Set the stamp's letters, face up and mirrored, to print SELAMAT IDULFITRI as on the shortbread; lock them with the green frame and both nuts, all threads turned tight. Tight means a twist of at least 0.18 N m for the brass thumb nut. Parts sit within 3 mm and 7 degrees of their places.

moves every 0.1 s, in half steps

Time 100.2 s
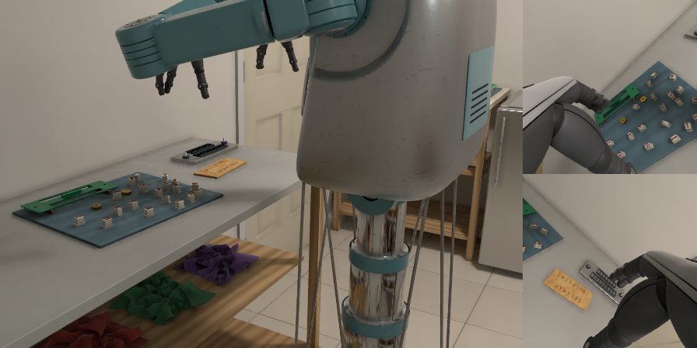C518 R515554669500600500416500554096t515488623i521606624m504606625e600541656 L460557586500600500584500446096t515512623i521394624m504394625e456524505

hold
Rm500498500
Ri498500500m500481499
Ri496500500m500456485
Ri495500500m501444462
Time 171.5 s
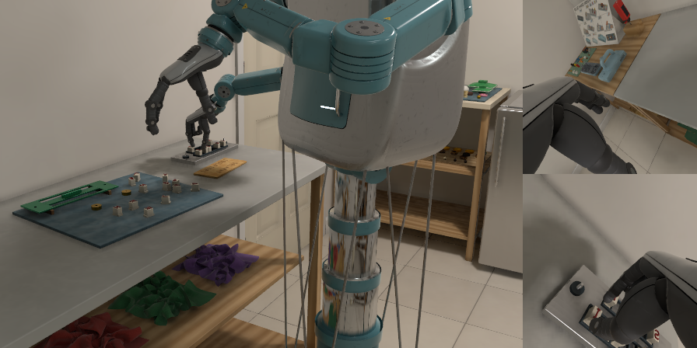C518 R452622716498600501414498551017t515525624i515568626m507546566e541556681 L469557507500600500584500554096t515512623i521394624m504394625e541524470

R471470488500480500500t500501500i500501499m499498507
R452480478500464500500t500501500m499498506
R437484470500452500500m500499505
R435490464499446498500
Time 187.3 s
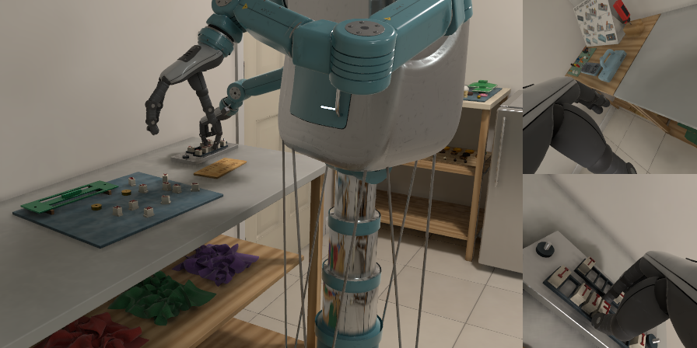C518 R462628730497600502415497552008t515531624i515563625m507545563e542553684 L469557508500600500584500554096t515512623i521394624m504394625e541524470

R498496501t500498500i500503500
R498476501t500497500
R500454500i500502500m500499504
R503446500t500497500i500502500m500499507
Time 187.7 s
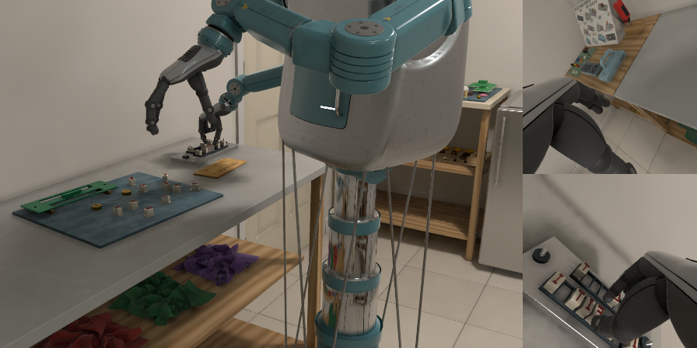C518 R462623731497600502415497552012t515528624i515566625m507544564e544551685 L469557508500600500584500554096t515512623i521394624m504394625e541524470

R500442500m499499507
R498422501m499500502e520482504
R497398500m500500502e516500491
R500388500m500500502e508510488
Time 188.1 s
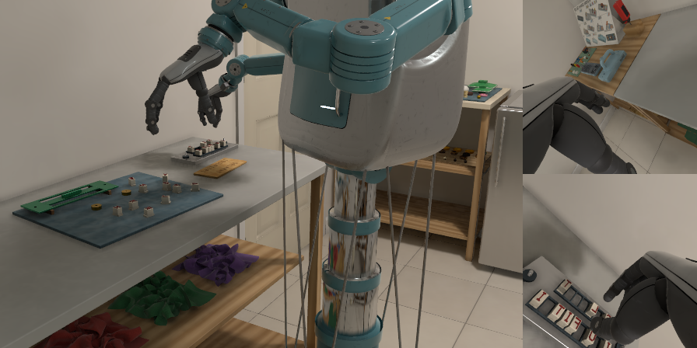C518 R462606731497600502415497552014t515526624i515568625m506543570e548548685 L469557508500600500584500554096t515512623i521394624m504394625e541524470

R502396499m500501503e500508494
R500420500m500500502e494506500
R498448501m500500502e494500502
R498474501m500500502e498496504
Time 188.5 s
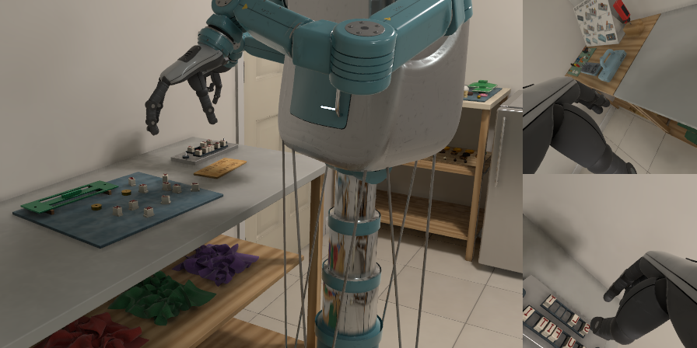C518 R462588731497600502415497552014t515526624i515568625m506543573e548550684 L469557507500600500584500554096t515512623i521394624m504394625e541524470

Re500496503
hold
R500500500
R500502500 L500502500
R500508500e500508500 L500508500e498524504
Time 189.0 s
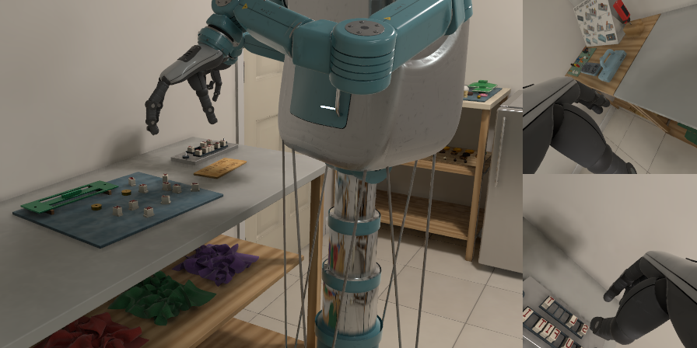C518 R462587731497600502415497552014t515526624i515568625m506544574e548549685 L469557508500600500584500554096t515512623i521394624m504394625e541524470

R500520500e499520498 L500522500e498552510
R500534500e499532498 L500536500e498572513
R500546500e497540497 L497546500e498580513
R500554500e498544494 L500554500e498582513
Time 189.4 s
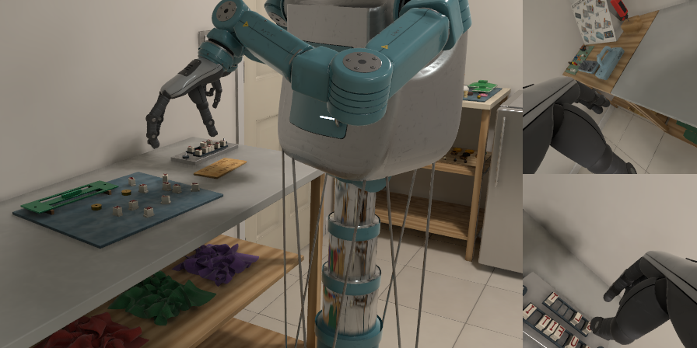C518 R462594731497600502415497552014t515526624i515568625m506544574e547555684 L469565507500600500584500554096t515512623i521394624m504394625e541538472

R500548500e497540497 L500548500e498572510
R500540500e499538498 L500542500e495562507
R500542500e497538497 L500542500e494562508
R500542500e497538497 L500542500e494562508
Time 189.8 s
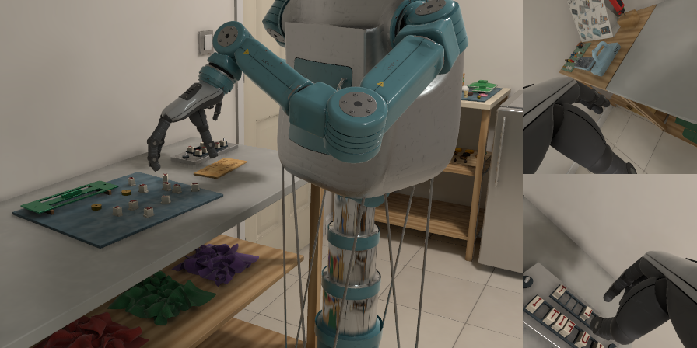C518 R462604731497600502415497552014t515526624i515568625m506544574e547564683 L469575507500600500584500554096t515512623i521394624m504394625e540553474

R500542500e497538497 L500540500e494562508
R500542500e497538497 L500542500e493564511
R500540500e497536497 L500540500e493564511
R500538500e499534498 L500538500e492564512
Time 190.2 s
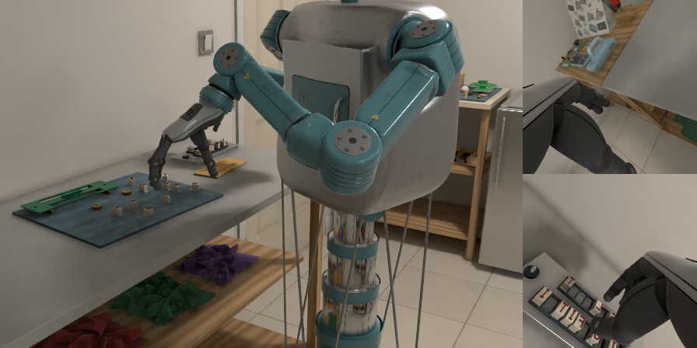C518 R462613731497600502415497552014t515526624i515568625m506544574e547572683 L469584507500600500584500554096t515512623i521394624m504394625e539567476

R501530502e500532500 L500530500e489562515
R501518502e500520500 L501516502e489548518
Le493526514
hold
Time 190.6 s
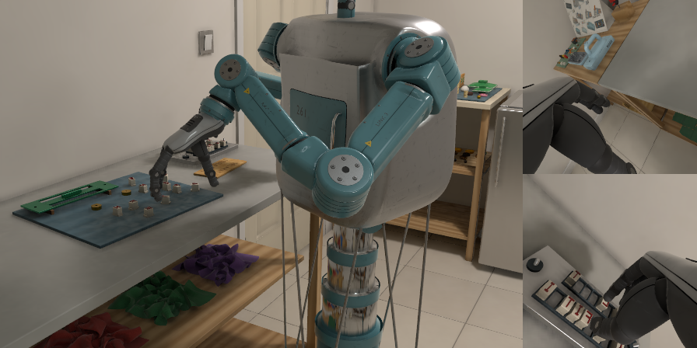C518 R462617731497600502415497552014t515526624i515568625m506544574e547577683 L469588508500600500584500554096t515512623i521394624m504394625e537577479

hold
hold
hold
R485502489500488500500
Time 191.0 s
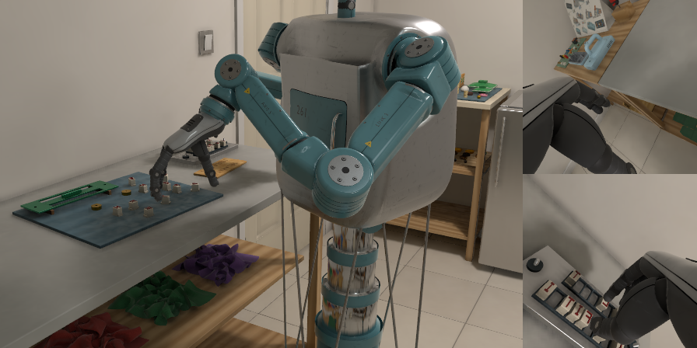C518 R462618731497600502414497551014t515526624i515568625m506544574e547577683 L469588508500600500584500554096t515512623i521394624m504394625e537577479

R468500478500474500500
R449500465499456498500
R434500451499440498500
R424500439500426500500
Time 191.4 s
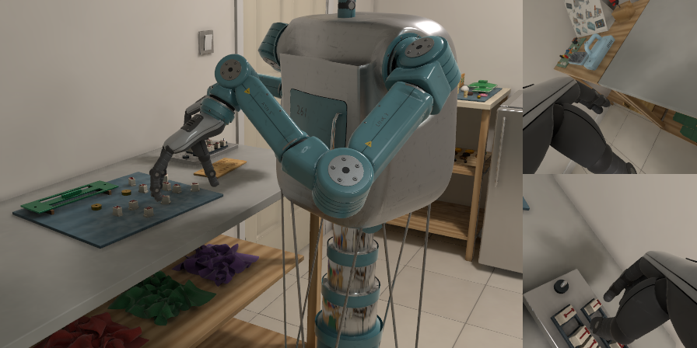C518 R450618722498600500401498517014t515526624i515568625m506544574e540574687 L469588508500600500584500554096t515512623i521394624m504394625e537577479

R422500430500420500500
R422500424500418500500
R427500420500416500500
R434500417500416500500
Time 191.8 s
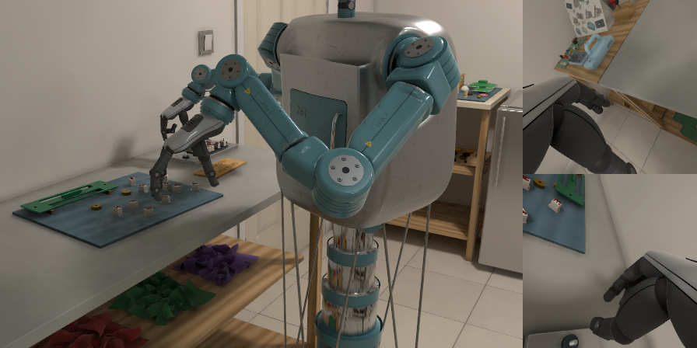C518 R435618707498600499407498463014t515526624i515568625m506544574e523572693 L469588508500600500584500554096t515512623i521394624m504394625e537577479

R439500413500416500500
R445500411502416499500
R449500407502416499500
R455500404500416500500
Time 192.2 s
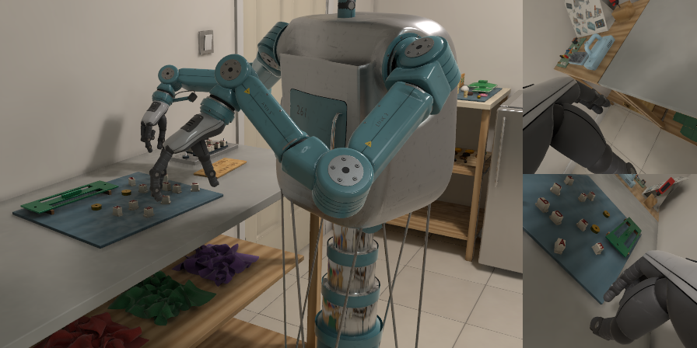C518 R422618685500600499453499412014t515526624i515568625m506544574e501568693 L469588508500600500584500554096t515512623i521394624m504394625e537577479

R461500402500416500500
R469500405500422500500
R474502411500430500500
R482510421500438500500
